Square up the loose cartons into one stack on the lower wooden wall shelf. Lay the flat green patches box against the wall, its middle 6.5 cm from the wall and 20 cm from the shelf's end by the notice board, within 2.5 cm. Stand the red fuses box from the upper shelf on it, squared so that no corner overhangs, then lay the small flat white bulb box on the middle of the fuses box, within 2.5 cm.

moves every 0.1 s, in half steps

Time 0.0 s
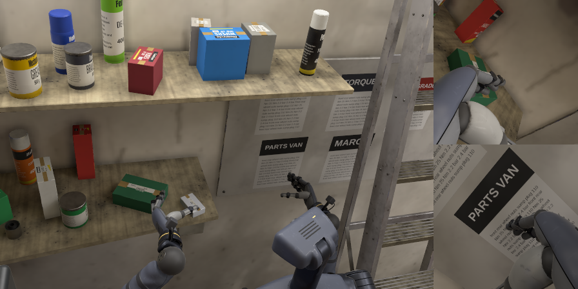C537 R595781564407499536536489593096t515488623i521606624m504606625r487607622l472604602e637857487 L490731480549505587587494452096t515512623i521394624m504394625r487393622l472396602e446794412

hold
R500502500
Re501494487 L500502500e501504513
Re502488478 Le503508521
Re504484472 Le504508527
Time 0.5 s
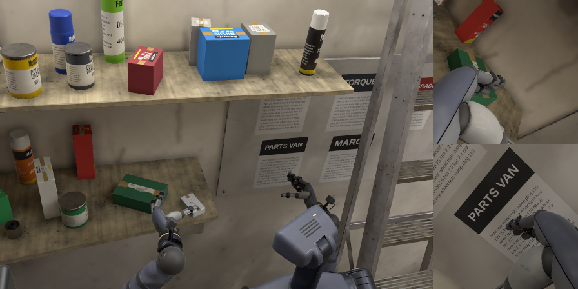C537 R595781564407499536536489593096t515488623i521606624m504606625r487607622l472604602e637856485 L490731480549505587587494452096t515512623i521394624m504394625r487393622l472396602e446794415

Re506484473 L500500500e505506525
R500498500e504486479 Le504504519
Re501490487
hold
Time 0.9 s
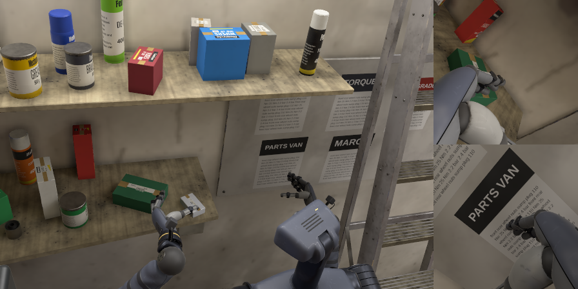C537 R595781564407499536536489593096t515488623i521606624m504606625r487607622l472604602e638853480 L490731480549505587587494452096t515512623i521394624m504394625r487393622l472396602e447796419

hold
hold
hold
Lt500501500i500499500
Lt500506498i500493497m500496498r500499499
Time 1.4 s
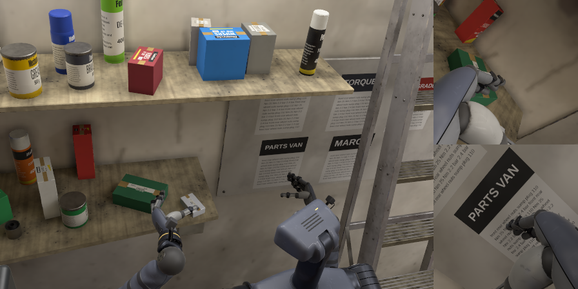C537 R595781564407499536536489593096t515488623i521606624m504606625r487607622l472604602e638853480 L490731480549505587587494452096t515513623i521394624m504394625r487393622l472396602e447796419

Lt500514493i500484491m500489494r500492496l500496497
Lt502520487i500479485m500481487r500484490l499489492
Lt500518486m500482486r500482488l499485488
Lt497510490i500490490r500489491l498485487
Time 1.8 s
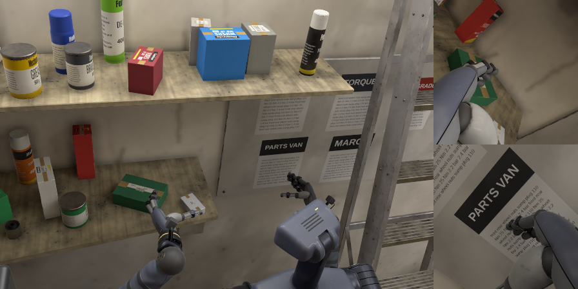C537 R595781564407499536536489593096t515488623i521606624m504606625r487607622l472604602e638853480 L490731480549505587587494452096t516534609i521374611m504374611r487376610l471383593e447796419

Lt499504496i500495495m500494495r500493494
Lt500501498r500495495l499495494
Ll499496495
R501496498 L501496498
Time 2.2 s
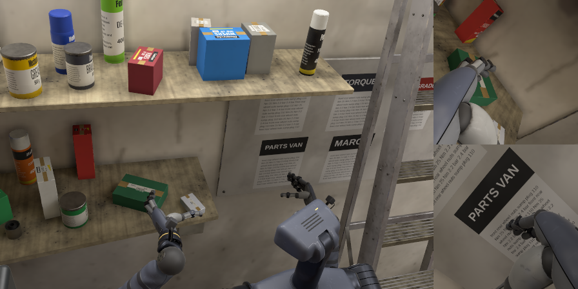C537 R595781564407499536536489593096t515488623i521606624m504606625r487607622l472604602e638853480 L490731480549505587587494452096t515536606i521370607m504370608r487370605l469376584e447796419

R501484498e500484500 L501484498e498482499
R500468500e501468498 L500466500e500466500
R500454500e499456502 L500452500e499452497
R500448500e500454507 L503448499e497446493
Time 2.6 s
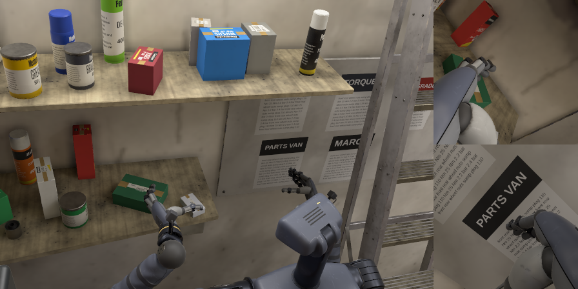C537 R595773564407499536536489593096t515488623i521606624m504606625r487607622l472604602e638847481 L490723480548505587587494452096t515536606i521370607m504370608r487370604l469375583e447789418

R501450498e500454507 L503450499e499448494
R500456500e499458502 L500456500e500456500
R502468501e501462491 L500468500e503472507
R500484500e501476487 L500484500e504488509
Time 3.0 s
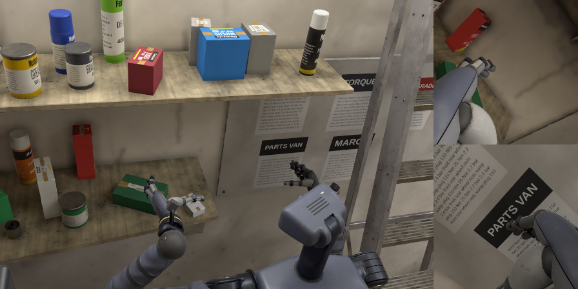C537 R595765564407499536536489593096t515488623i521606624m504606625r487607622l472604602e638838481 L490715480549505587587494452096t515536606i521370607m504370608r487370604l469375583e447779418

hold
hold
hold
hold
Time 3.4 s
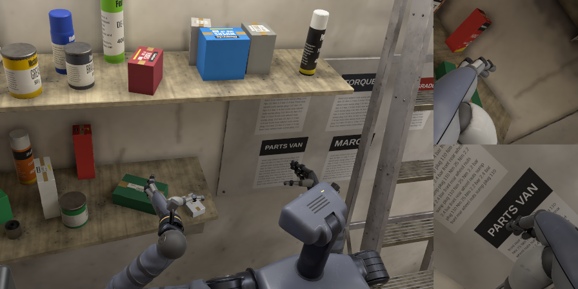C537 R595765564407499536536489593096t515488623i521606624m504606625r487607622l472604602e638837480 L490715480549505587587494452096t515536606i521370607m504370608r487370604l469375583e447779419

hold
hold
L501500503500500504500
L501502510496502510500e498498506
L500504514493504515500e500494512
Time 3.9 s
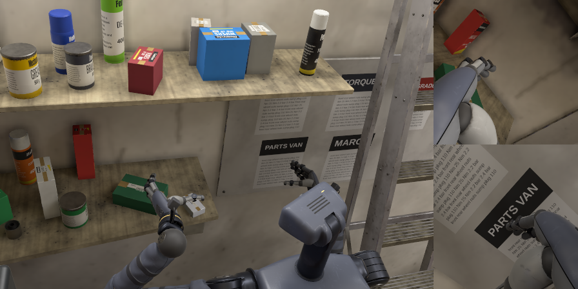C537 R595765564407499536536489593096t515488623i521606624m504606625r487607622l472604602e638837480 L490715481549509587587497451096t515536606i521370607m504370608r487370604l469375583e447779419

L500504519492504521500e498494515
L500508522490504527500e499492513
L502510527490506531500e499492513
L502510530489506536500e498488518
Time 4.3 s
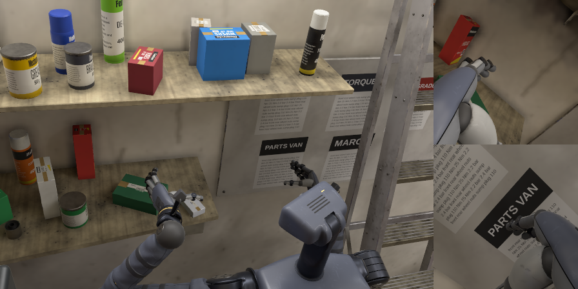C537 R595765564407499536536489593096t515488623i521606624m504606625r487607622l472604602e638837480 L490718486549525583584511447096t515536606i521370607m504370608r487370604l469375583e447777422

L502514534486508541500e498486522
L500516538483510546500e498484522
L500518540482510550500e499478523
L500520540482510555500e498478525
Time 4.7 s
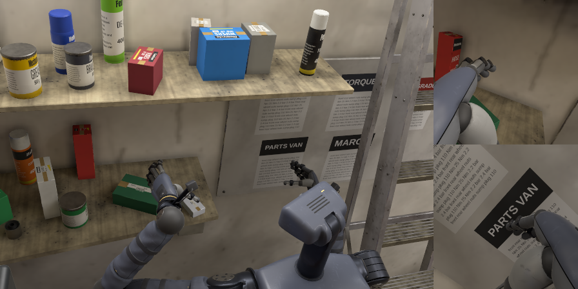C537 R595765564407499536536489593096t515488623i521606624m504606625r487607622l472604602e638837480 L490722494541552575573532439096t515536606i521370607m504370608r487370604l469375583e446774427

L499522542481512556500e498478522
L496524543478514560500e499474521
L494526543477514561500e499474521
L490528541476516563500
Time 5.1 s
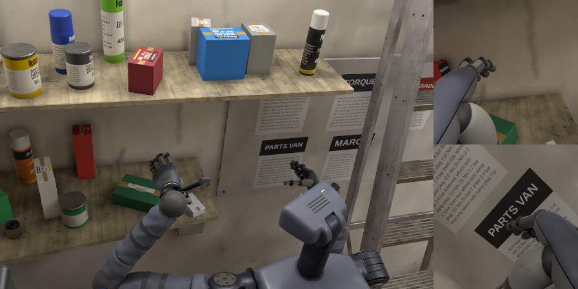C537 R595765564407499536536489593096t515488623i521606624m504606625r487607622l472604602e638837480 L488729503519577561547547426096t515536606i521370607m504370608r487370604l469375583e446768432

L487528539476516563500e502474520
L485526538475516565500e500472519
L482526536475516565500e500470514
L478524531475516562500e500470512
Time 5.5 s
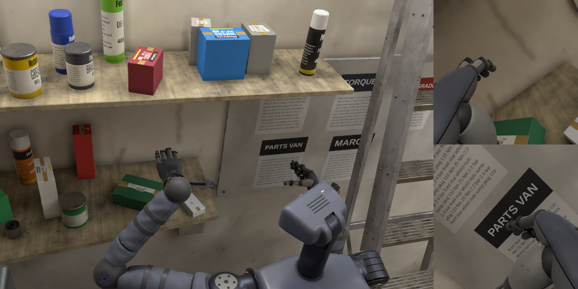C537 R595765564407499536536489593096t515488623i521606624m504606625r487607622l472604602e638837480 L483735510485588545514546413096t515536606i521370607m504370608r487370604l469375583e446762436

Re500498500 L475522529474516559500e502470508
L472520525473516557500e503472507
L472516522474514552500e501472503
L472512518476512549500e501476503
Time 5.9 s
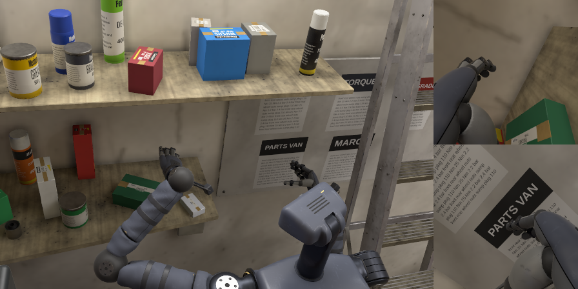C537 R595765564407499536536489593096t515488623i521606624m504606625r487607622l472604602e638837480 L475739515454584530489528405096t515536606i521370607m504370608r487370604l469375583e447756437

L473510513478512543500e502478501
L474510512478510538500e502480501
L477506509481508533500e500484500
L480504506484508528500e502488501
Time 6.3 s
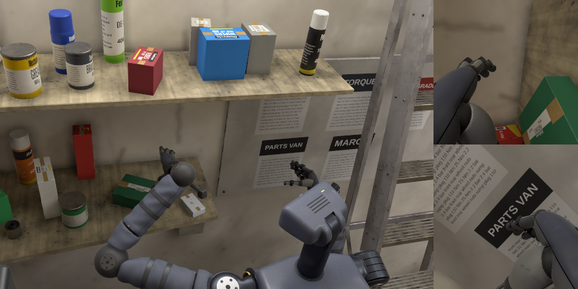C537 R595765564407499536536489593096t515488623i521606624m504606625r487607622l472604602e638837480 L469740517435573522477509403096t515536606i521370607m504370608r487370604l469375583e447751438

L482502505486506522500e501486498
L488502504490504515500
L494500501495502508500
L497500501
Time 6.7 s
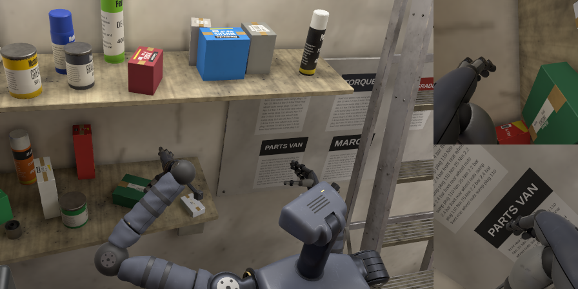C537 R595765564407499536536489593096t515488623i521606624m504606625r487607622l472604602e638837480 L467740517429567519474500404096t515536606i521370607m504370608r487370604l469375583e447749438

hold
hold
L492514502t500498502i500502502m500502502r500501502l501501502
L481530504t500495505i500506505m500505504r500505504l501504505
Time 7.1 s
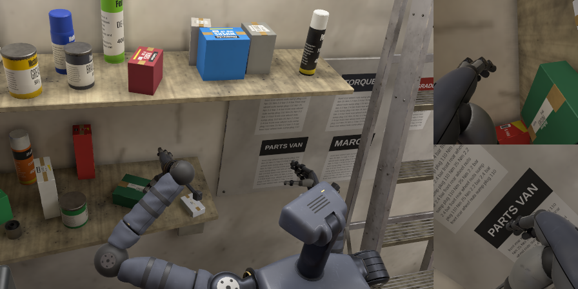C537 R596765564407499536536489593096t515488623i521606624m504606625r487607622l472604602e638837480 L465742518429567519474500404096t515535607i521372609m504371609r487370605l470375584e447750438

L467546507m500505505r500505504
L461556509i500506504m500505504r500505504l501505505
L465560506t500498502m500504503r500504504
L477556507t500498502i500502502l501501501
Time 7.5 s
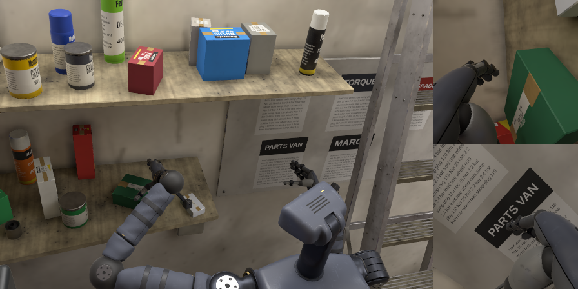C537 R595765564407499536536489593096t515488623i521606624m504606625r487607622l472604602e638837480 L458754519429567519474500403096t515531612i521378613m504377615r487376611l472384593e445755430

L488546504t500497502i500499499m501500500
L494534501i500501501m500501501
L497518501t500499500i500500501
Li500501500m500501500
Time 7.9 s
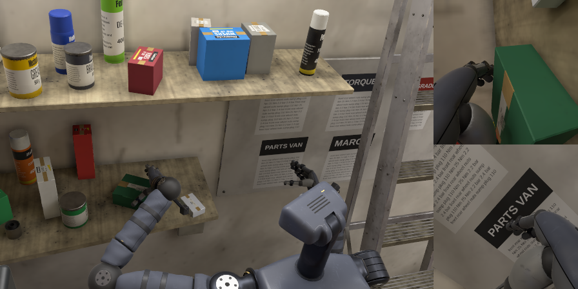C537 R595765564407499536536489593096t515488623i521606624m504606625r487607622l472604602e638837480 L457760520429567519474500403096t514529612i521378614m504378616r487377612l472382592e445758426

Lt501496503i500503501m500501500
Lt501495503m500501500r500506504l500504504
Lt501493504i500503502m500502501
Lt501494503m500502501
Lt501494503i500503502m500503502r500503502l500502502
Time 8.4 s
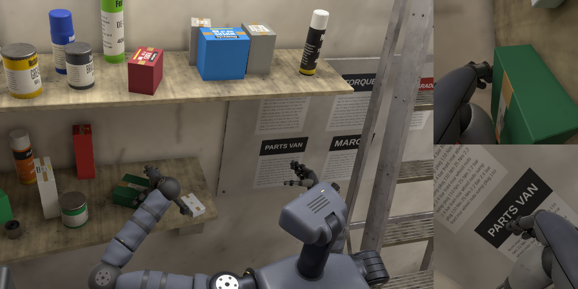C537 R595765564407499536536489593096t515488623i521606624m504606625r487607622l472604602e638837480 L457760520429567519474500403096t514523616i521382616m504380616r487383616l472386595e445758426

Li500503502l500502502
Lt501498501r500502501l500502502
Lt501498501m500502502r500502502l500503502
Lt501498501i500502501m500502502r500503502
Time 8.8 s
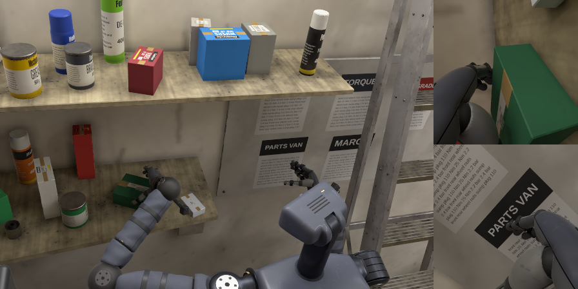C537 R595765564407499536536489593096t515488623i521606624m504606625r487607622l472604602e638837480 L457760520429567519474500404096t514519618i521385618m504383618r488385617l472389598e445758426

Lt501497501i500502502m500503502l500502501
Lt501499500r500503501
Lt501499501i500502501m500502501l499499499
Lt501498501i500503501m500502501r500502501l499499499
Lt501496502i500503502r500502501
Lm500502501
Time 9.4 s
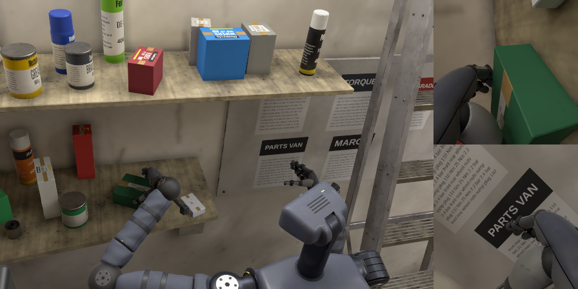C537 R595765564407499536536489593096t515488623i521606624m504606625r487607622l472604602e638837480 L457760520429567519474500404096t514516620i521386619m504388621r488391620l472396602e445758426

Lt501496501i500504502m500502501r500502501l499498499
Lt501495502i500508503m500503502r500502501l499499499
Lt501494502
L501502503502498501500m500502501r500501501
L505502515502492501500
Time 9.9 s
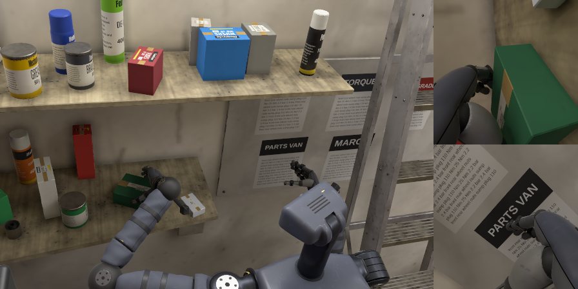C537 R595765564407499536536489593096t515488623i521606624m504606625r487607622l472604602e638837480 L457760520428567519474500403096t514514621i521387620m504390623r488392621l472395602e445758427

L510502533500484500500
L514502552500478500500e516492583
L518502564499472502500e521488594
L521502568499468502500
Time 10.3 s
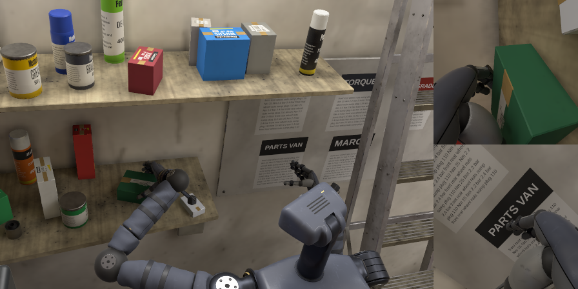C537 R595765563407499536536489593096t515488623i521606624m504606625r487607622l472604602e638837480 L459760528426567508489500401096t514514621i521387620m504391623r488393622l471395601e448756442

L522502566500468500500
L520502565502468501500
L516502565502470501500
L511502569499472502500
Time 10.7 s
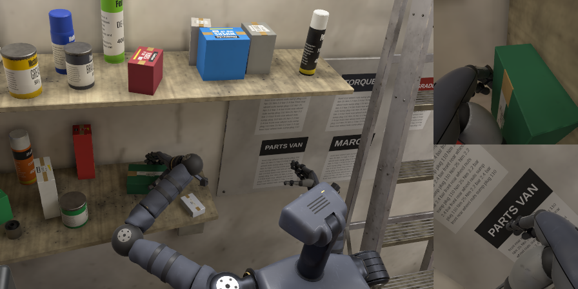C537 R595765564407499536536489593096t515488623i521606624m504606625r487607622l472604602e638837480 L463760541427567491512500401096t514514621i520387620m504391623r488393622l471395601e456754462

R501500503 L505502570499476502500
L501502562501482503500
L496502547502488501500t501497500i500505502l501501501
L493502526t500499500i500502501l500500501
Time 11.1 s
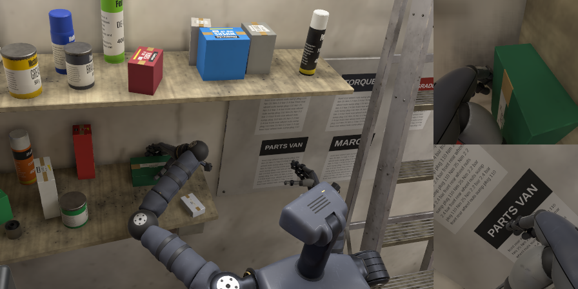C537 R596765564407499536536489593096t515488623i521606624m504606625r487607622l472604602e638837480 L464760552428567481526500403096t514514621i520387620m504391623r488393622l472395602e465752474

Lt500501500i500499500m500499500r500499500l500499499
Lt500502499i500498498m500497498r500497499l499497498
Lt500503499i500497498m500496498r500496498l500496497
Lt500502499m500497498
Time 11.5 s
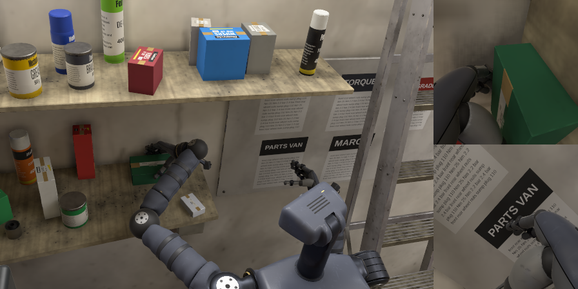C537 R595765564407499536536489593096t515488623i521606624m504606625r487607622l472604602e638837480 L463760554428567481526500403096t514517620i520384618m504388621r488390621l472395602e465752475

hold
Lt500501499
hold
L500496500508502498500t501500500
L500490500518502497500
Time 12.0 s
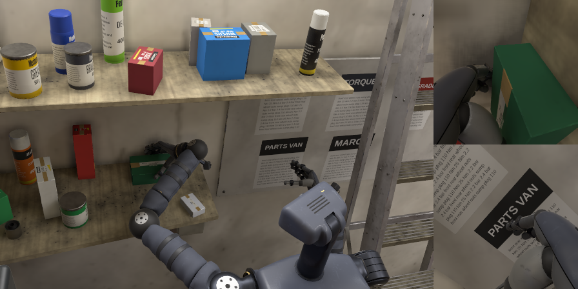C537 R596765564407499536536489593096t515488623i521606624m504606625r487607622l472604602e638837480 L463760554429568483525502403096t514518619i520383617m504387620r488389620l473395601e465753474

L498486499527504496500i500502501e478504474
L498482499533506493500
L498482499536506492500i500502501
L497484501539506491500
